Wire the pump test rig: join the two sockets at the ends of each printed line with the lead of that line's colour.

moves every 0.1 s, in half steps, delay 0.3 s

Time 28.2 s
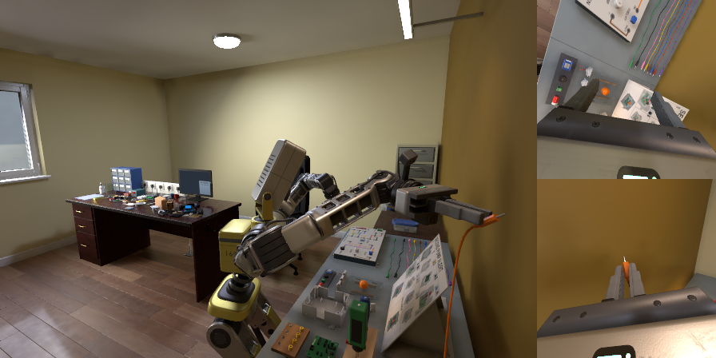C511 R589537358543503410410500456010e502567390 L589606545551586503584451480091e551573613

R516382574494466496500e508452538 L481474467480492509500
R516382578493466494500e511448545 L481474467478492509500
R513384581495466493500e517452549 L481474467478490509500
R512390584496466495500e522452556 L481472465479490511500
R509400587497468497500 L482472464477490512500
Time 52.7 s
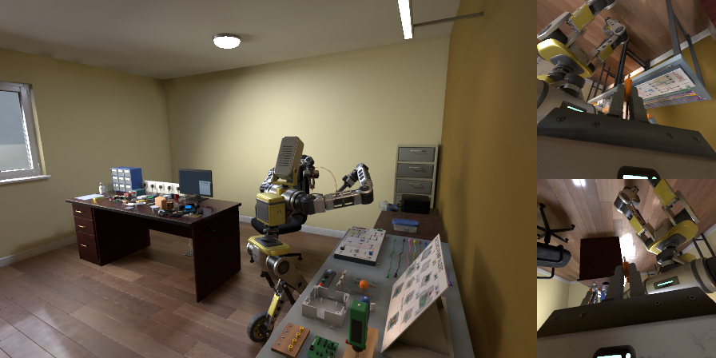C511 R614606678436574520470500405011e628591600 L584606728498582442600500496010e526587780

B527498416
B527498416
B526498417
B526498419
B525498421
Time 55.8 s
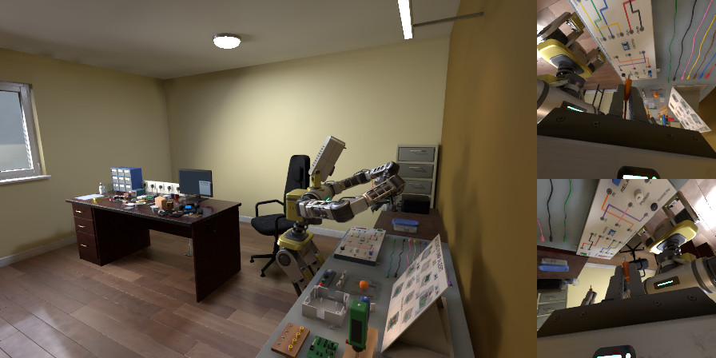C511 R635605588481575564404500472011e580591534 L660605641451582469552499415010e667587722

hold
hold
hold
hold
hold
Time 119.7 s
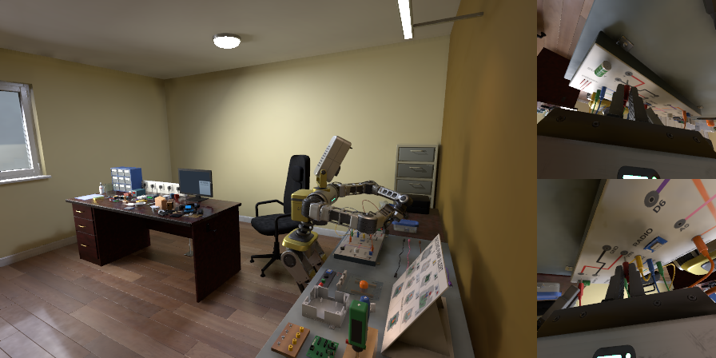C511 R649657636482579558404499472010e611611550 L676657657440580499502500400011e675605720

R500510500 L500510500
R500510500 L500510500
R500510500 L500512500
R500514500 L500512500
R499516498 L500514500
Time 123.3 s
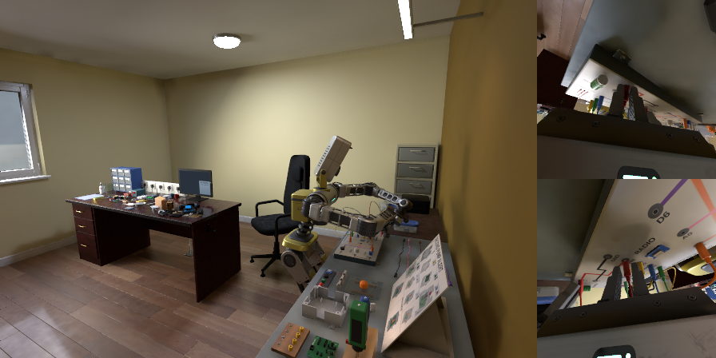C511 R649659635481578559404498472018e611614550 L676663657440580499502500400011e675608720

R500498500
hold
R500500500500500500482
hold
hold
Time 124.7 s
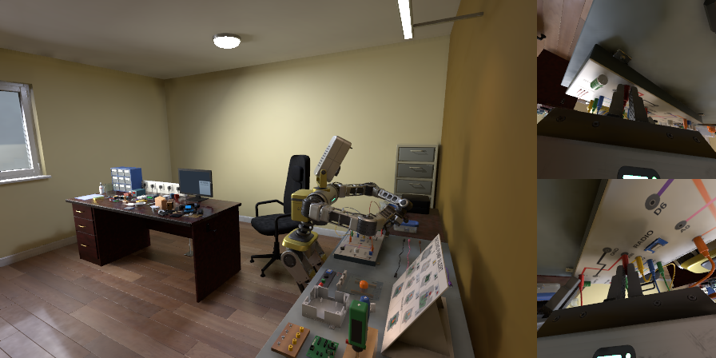C511 R649657636483579559404499473006e611613549 L676663657440580499502500400011e675608720

R499522498
R499528498497500499500
R498532496
R498534496
R498532496
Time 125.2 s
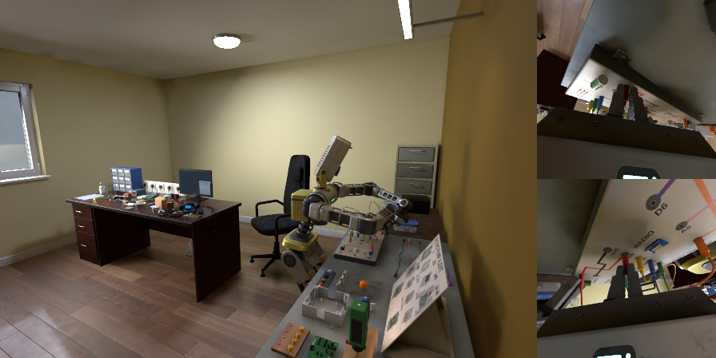C511 R650658636483578560404501472006e611613549 L676663657440580499502500400011e675608720

R496534495
R497534497
R497536499
hold
R500536500
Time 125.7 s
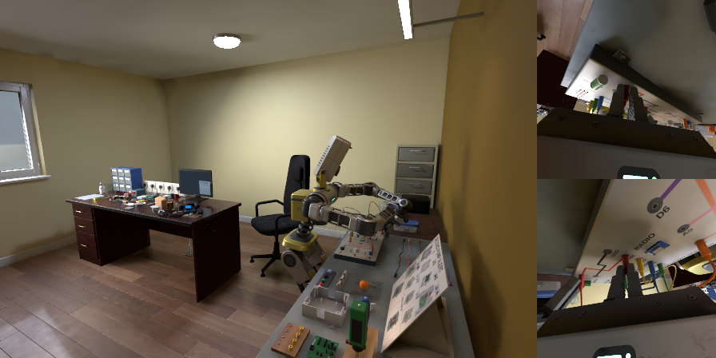C511 R649658636484577561404502473006e610614548 L676663657440580499502500400011e675608720

R502536499
hold
R503536497
R500536496
R500532496
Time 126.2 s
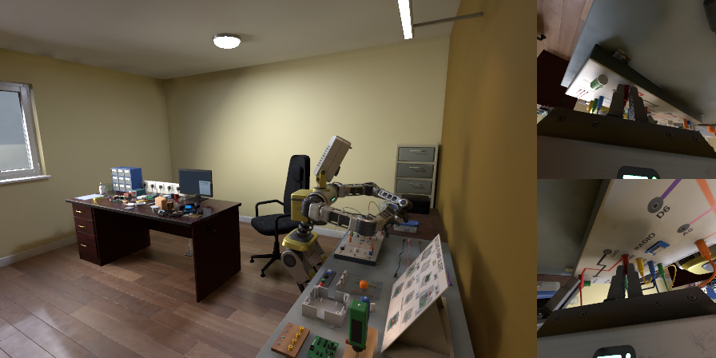C511 R649658636483577561404501472006e610614549 L676663657440580499502500400011e675608720

R498528496
R499524498
R499518498
R499514498
R499508498
R500506500
R498504501
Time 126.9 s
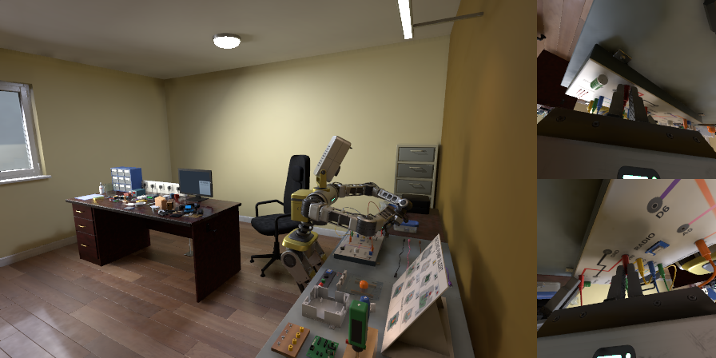C511 R649658636483578560404501472006e611613549 L676663657440580499502500400011e675608720

hold
hold
L500500500500500500500
hold
hold
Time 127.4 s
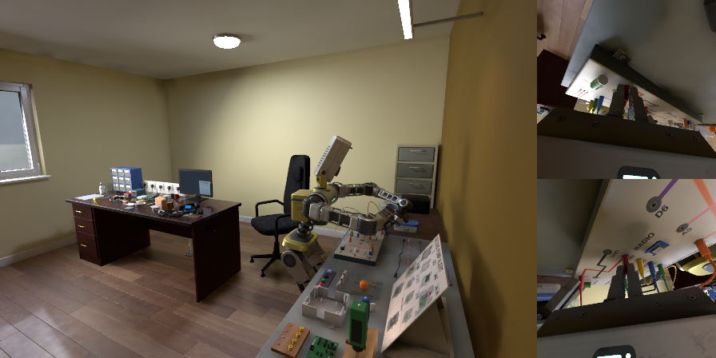C511 R649658636484579559404500473006e611613549 L676663657440580499502500400011e675608720

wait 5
R500504500498500501516 L500500500500500500511
hold
hold
hold
R499498498 L502498499
R501488491 L509490501
R506474482 L516476502
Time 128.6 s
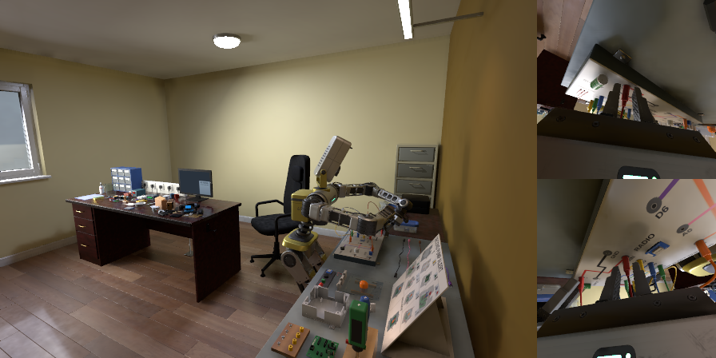C511 R649659636483580558404500473022e611613549 L676663657440580499502500400022e675608720

R509456475 L524462501
R509440470497500499500 L529450501501498497500
R508420468482506494500 L526444500505492485500
R508408464467512490500e496400500 L522442500507486471500
R503418445457516486500 L516446502511480460500
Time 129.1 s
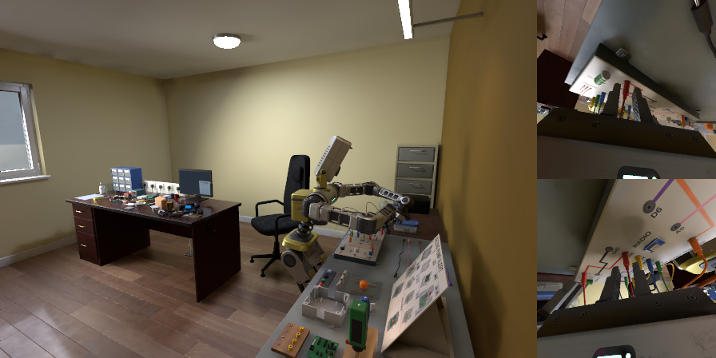C511 R651652631483580558404500473022e610608547 L680656657440580499502500400022e676605718

R499440420450520484500 L513452501511476454500
R498470403447524483500 L511458495510474452500e487458521
R495492396448524485500 L513462490511472454500
R494506389449524487500 L520474481511470454500
R495510385448526490500e471462493 L525486472510468457500
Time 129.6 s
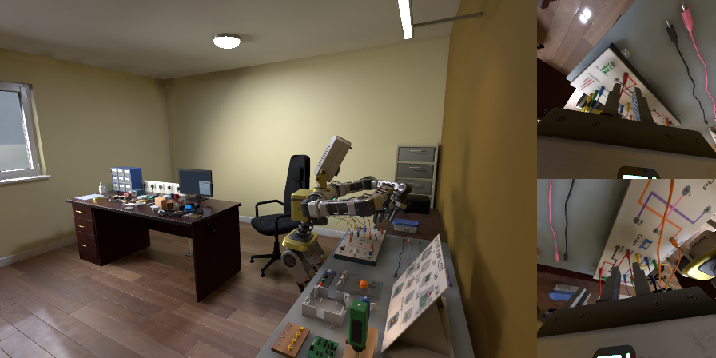C511 R652632615500596527401504486022e604584545 L685642657470595498520505402022e673595724

R494510379448530496500e477468497 L525502468511466459500
R492512375451530503500e484480498 L525518466513464460500
R494518374456530510500e493492499 L526530463516462465500
R494528379461530515500e502504499 L526536463518458471500
R494550394467528519500e513520501 L523544466522456475500
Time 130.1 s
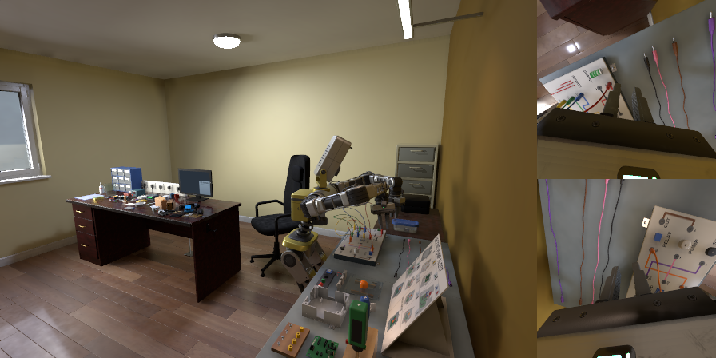C511 R650633584509597478401511508022e597575543 L691638650510599506550500413022e674588716

R494572414471524519500e527534506 L520550470524458479500
R496580441477518516500e535540511 L517554473523462484500
R500576463483514512500e533540512 L513552479519470488500
R500564478491508508500 L511546485512480493500
R498548486495504504500 L508536488507490497500
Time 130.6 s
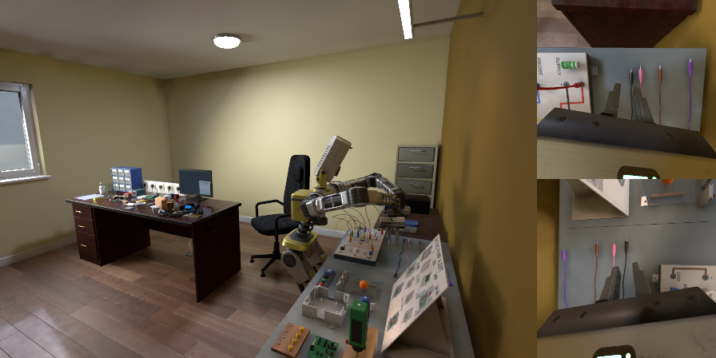C511 R648646556486584448405503530022e601581544 L697650641527590533579499438022e678590692

R499524494 L503520492504496498500
hold
hold
hold
R496512491493500503507 L506512508505500496504
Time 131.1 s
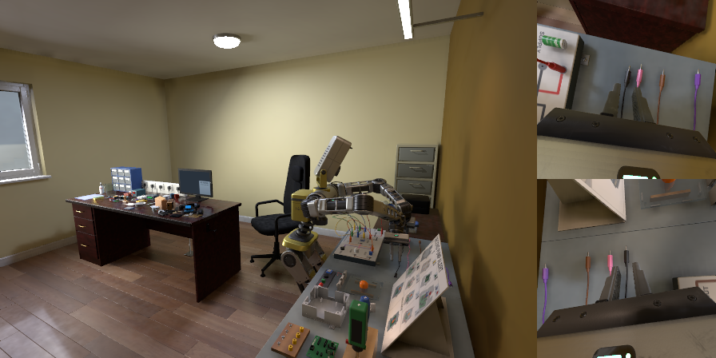C511 R648659551479580444407500536022e605587545 L699659637526585545586500450022e678594682

R492524482485500506500 L511524515514500492500
R492534477480500509500 L515534520519500490500
R492534475477500508500 L515534520521500487500
R490532476479500507500 L513532521519500488500
R491528480481500506500 L510528518518500490500
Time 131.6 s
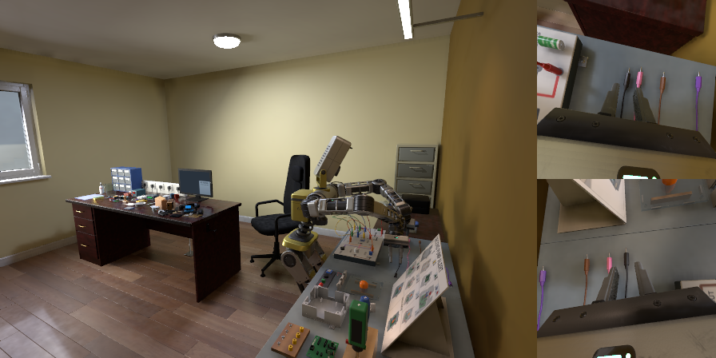C511 R647663548476573437407500536029e607590547 L702663640530580552586500450026e677597680

R494524485485500506500 L508522514514500492500
R495518489489500505500 L507516510508500494500e496504486
L502508506
L501506502502500499500
hold
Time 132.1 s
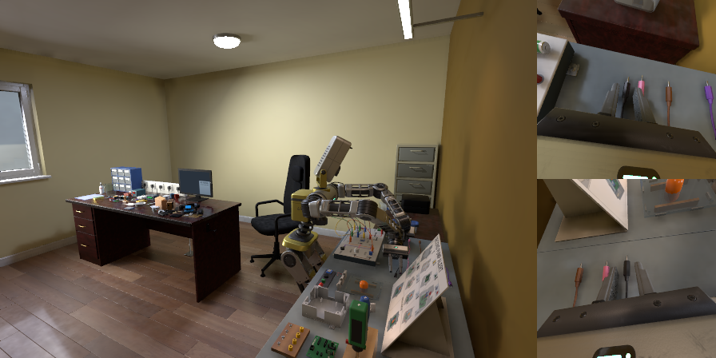C511 R645670543472561426407500536029e611596550 L704670644536569562586500450025e677601675

R500500500
R500500500500500500471 L500498500500500500474
hold
L500500500
hold
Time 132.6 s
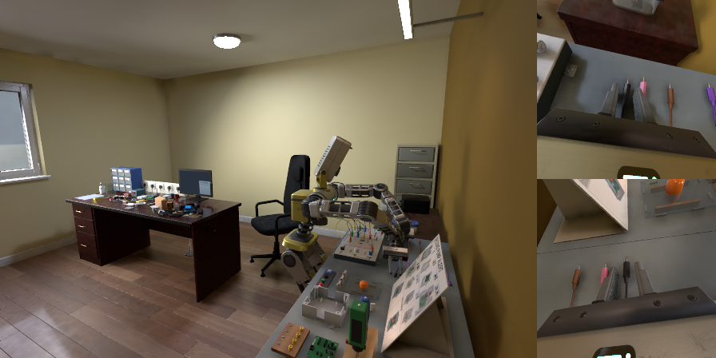C511 R645670543472560425407500536029e612596550 L704670645537568563586500450026e676601674

hold
hold
R500498500 L500498500
R502488504 L498490496
R505472507 L498478494498500501500
R507454512503498497500e494464501 L493462490494500502500
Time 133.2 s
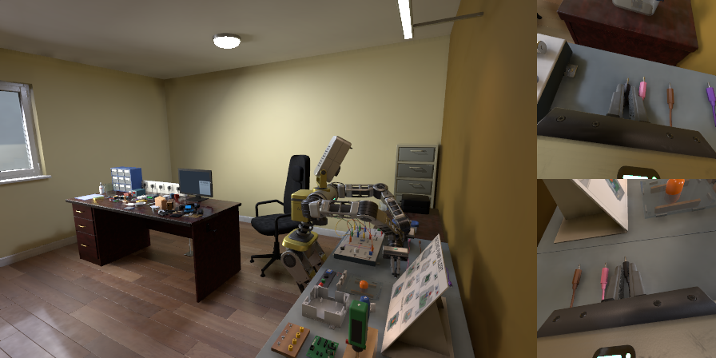C511 R645670543471560425407500536011e612596550 L704670645537568563586500450011e676601674

R509438516508494494500e484450494 L493450488492500506500
R511418521517492488500e467438484 L491434484481500512500e502450525
R514406527523488484500 L488424481470500517500e499436544
R516400539528484479500 L485418480461500521500e499442559
R516406554531484476500 L483418481456500525500e499458570
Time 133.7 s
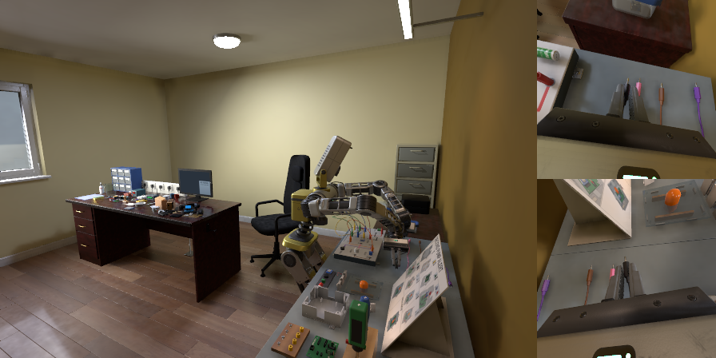C511 R647656546477566429405503532011e608586548 L703659642534574558586500450011e676593678

R517428580537482475500 L478424490455498526500e500472581
R516454604543480478500 L468434501455498526500e498484588
R514482620549480481500 L457454516455500526500e496502602
R512500625553480486500 L448472531455500526500e489516613
R510508622555482492500 L443492540453498529500e482534621
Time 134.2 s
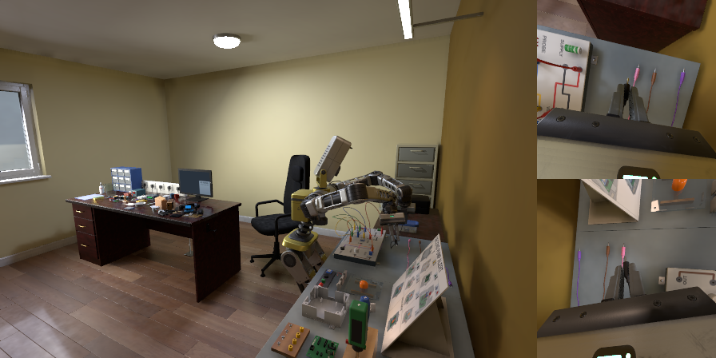C511 R651635565504588452403515519011e596573543 L697638639514596522587499450011e676583697

R509508618558482497500 L442504542453498529500e473548620
R510510615558482504500 L438510544455500528500e461556619
R511510613558484508500 L436512543455500528500e448554613
R511510613559484510500 L430516539455500528500e436550605
R509512613559484510500 L429526532455500528500e426544597
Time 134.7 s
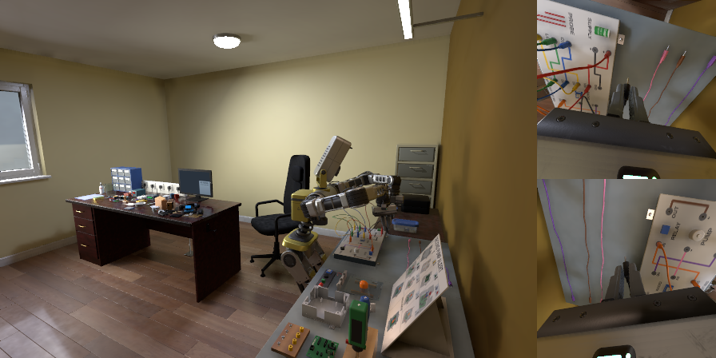C511 R654635597514599503401514510011e598580542 L681635649490597479587498451011e670592730

R508528610554486510500 L445550523458500524500
R508546601550488509500 L466570517464498522500
R507564569536492508500 L489574515477500516500
R503574533521496504500 L505566517490500507500
R500568511509498501500e501540502 L510546519496500502500
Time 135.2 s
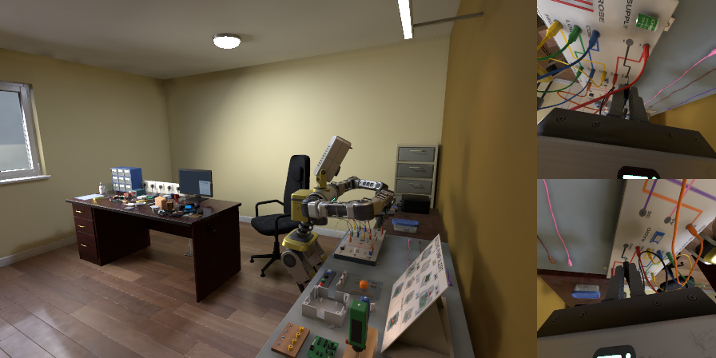C511 R656641627501585553400502500011e607599545 L666646656470577443588500452011e652604753

R500552500e497522499 L512528523
R499528498 L509512516
hold
R500500500
hold
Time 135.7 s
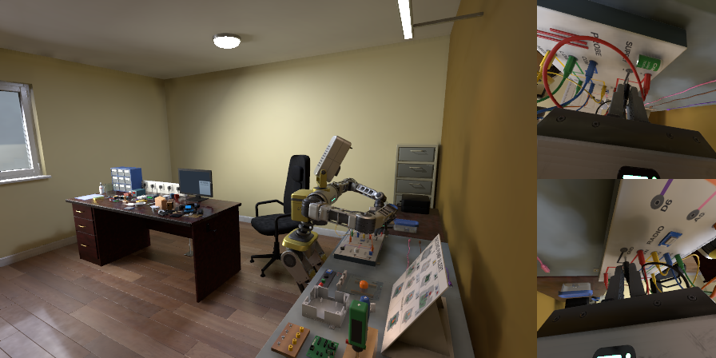C511 R657656632499579561400500498011e608610546 L668657661467572439588500452011e649606755

hold
hold
hold
hold
hold
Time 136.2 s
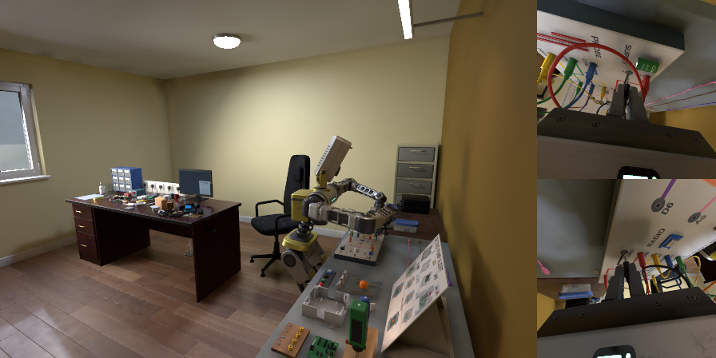C511 R657656632499580561400500498011e608610546 L668657661467573440588500452011e649606755

hold
hold
hold
R500502500 L500502500
R499504498 L500506500
R499508498501500497500 L500510500501500497500
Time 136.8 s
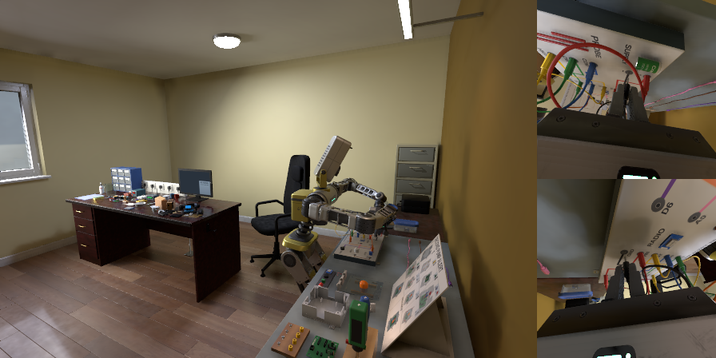C511 R657656632499580561400500498011e608610546 L668657661467573440588500452011e649606755

R499508498 L500512500
R500510500502500499500 L498510501
R500510500 L500510500
R500510500 L500512500
R500512500 L500514500
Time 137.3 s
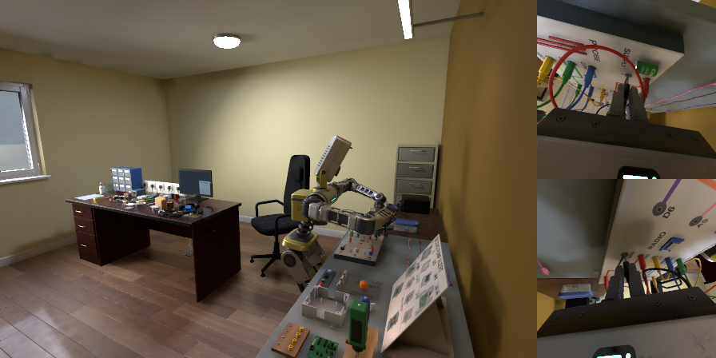C511 R657658631500579561400502497011e607611545 L667659661468573440588499452011e649606755

R500514500 L500520500
R500514500 L501524502
R500514500 L500518500
R500516500 L500518500
R500520500 L500522500
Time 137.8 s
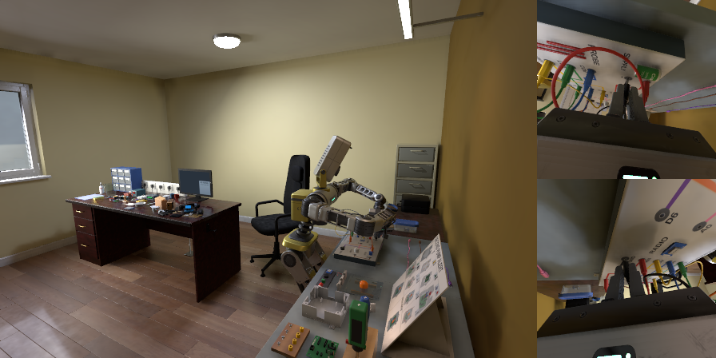C511 R657660631500579562400502498011e607613545 L668661661468573439588499452011e649606755

R500522500 L500526500
R500520500 L500528500
hold
L501520502
R500512500 L501514502
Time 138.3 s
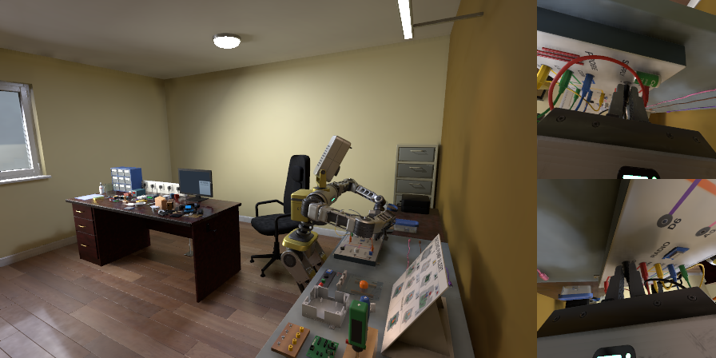C511 R657662631500578562400502498011e607614545 L667662661468572438588498452011e649606755

R500508500 L501508502
R500504500 L500504500
R500500500 L500500500
hold
hold
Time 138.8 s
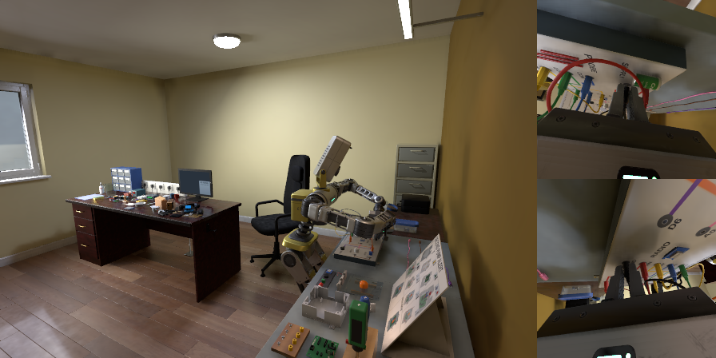C511 R657662631500578562400502498011e607614545 L667663661468572439588499452011e649607755

L500500500500500500510
L500500500500500500507
hold
hold
L500496500
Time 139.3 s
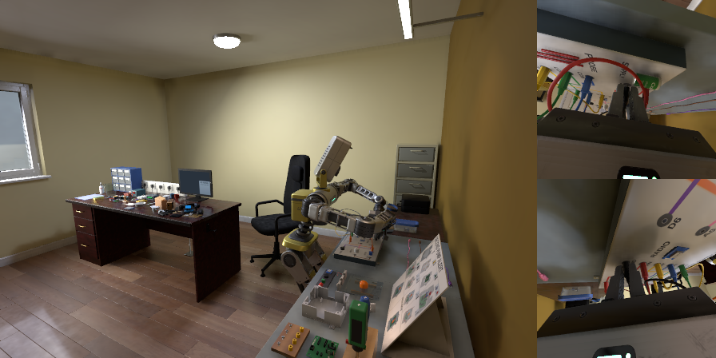C511 R657662631500579562400501498011e607614545 L667663661468573440588499452019e649606755

L500486500504500498500
L500478500506500498500
L500474500506500499500
L500480500
L499490498502502499500
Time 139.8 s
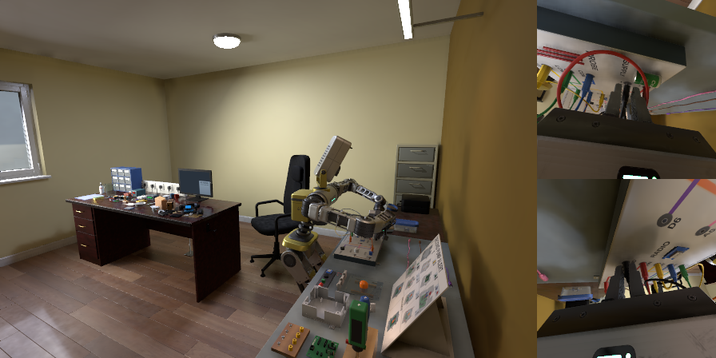C511 R657662631500579562400501498011e607614545 L667661661468574441588499452018e649606755

hold
hold
hold
L500502500500500500482
hold
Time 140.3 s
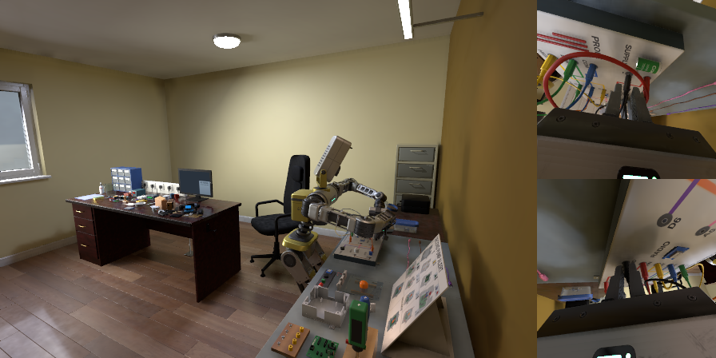C511 R657662631500579561400501498011e607614545 L667657661468576443588500452018e650606755

hold
L500500500
hold
hold
L500500500498500501500
L501502502497500503500
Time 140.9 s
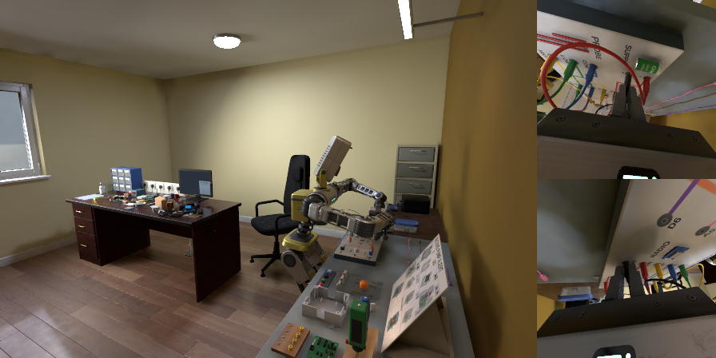C511 R657662631500579561400501498011e607614545 L667657661468576443588500452006e650606755

L503504501495500504500
L501508502
L501512502
L501518502
L501522502
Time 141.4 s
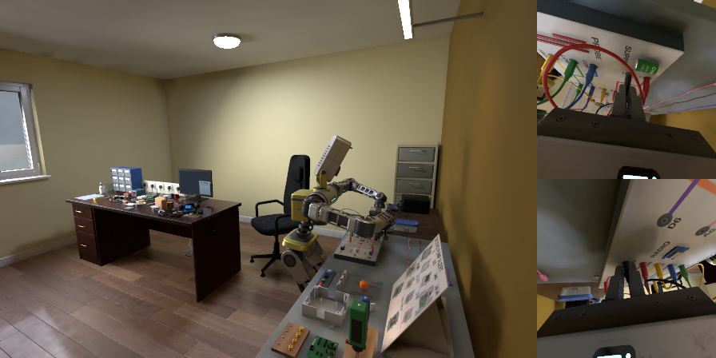C511 R657662631500579561400502498011e607614545 L668657661467574441587501451006e649606755

L501526502
L501526502
L502528504
L502532504
L503532501
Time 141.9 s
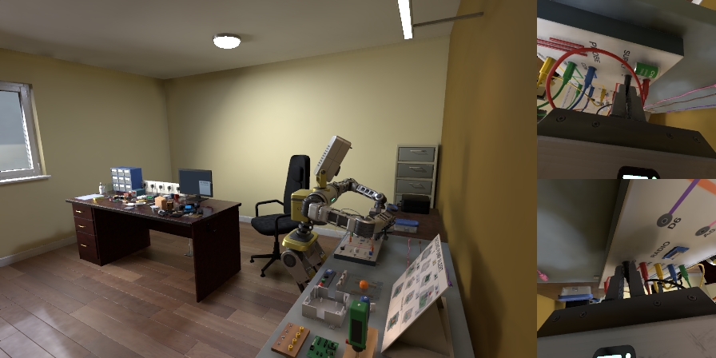C511 R657662631500579561400502498011e607614545 L668658661466573440587500452006e649606755

L503534501
L502534499
R502502499500500500500 L502502499500500500500
hold
hold
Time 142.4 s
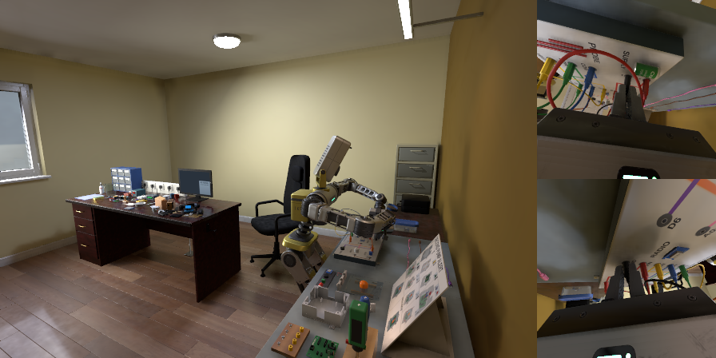C511 R657662631500579561400502498011e607614545 L668658661466571439587500451006e649606755

L502502499
hold
hold
R502502499500500500511 L502502499500500500516
hold
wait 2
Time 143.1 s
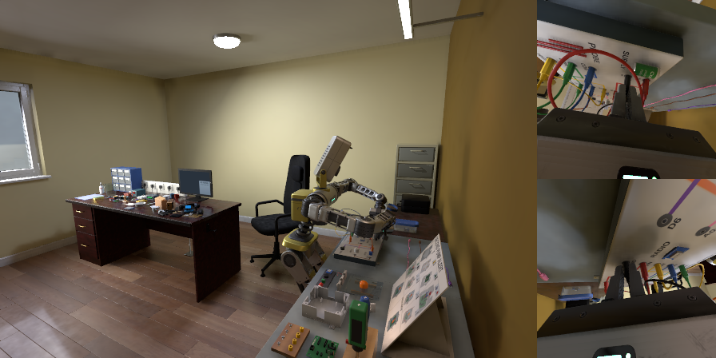C511 R657662631500579562400502498011e607614545 L668658662465571439587500451006e649606755

hold
R500492496 L502494506
R501482487 L507486512
R501464476 L514470522
R499446468 L517454530
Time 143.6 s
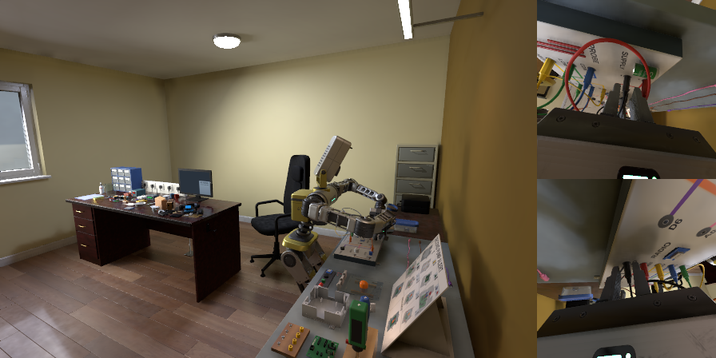C511 R657661631500579562400502498022e607614545 L668658662465571439587500451022e649606755

R500426465496502491500 L518434532502498490500
R502406464489506479500e473434472 L519416529506498478500e485492511
R510408448484510468500e460430467 L531414513510498463500e492490506
R525428422481512460500e448446464 L553426486515496453500
R539458397477512456500 L572452461517496447500
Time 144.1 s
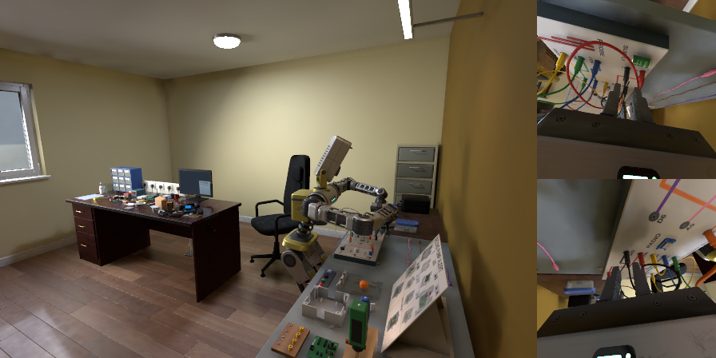C511 R657647624505580560400507499022e602604539 L672646668470574440588496452022e644604759

R546484383472512455500 L581482446519498446500
R550498379468510461500 L583500441523498447500
R550502379463510468500 L584506436528498449500e575482425
R550506379456510479500 L587508435532500454500e576472407
R552506376452512490500 L591508433538502458500
